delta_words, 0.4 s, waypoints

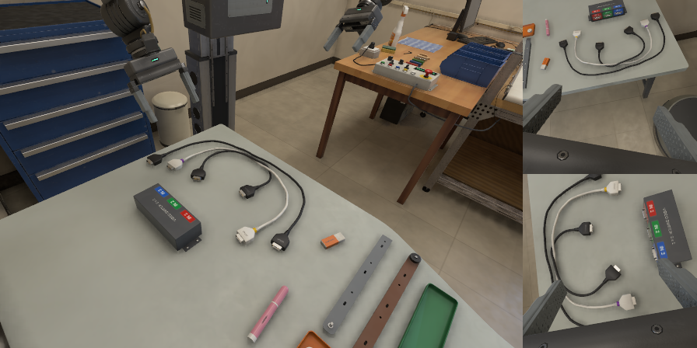R -182 326 597, 44 85 -28, -66 10 -74, 110. L 258 225 856, -52 68 -52, -46 28 84, 110. Camera 557, 6 66 75, 100 -9 0

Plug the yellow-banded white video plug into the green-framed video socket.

R right 13 down 61 near 55 tipaway 8 cw 21 tipright 14 L right 0
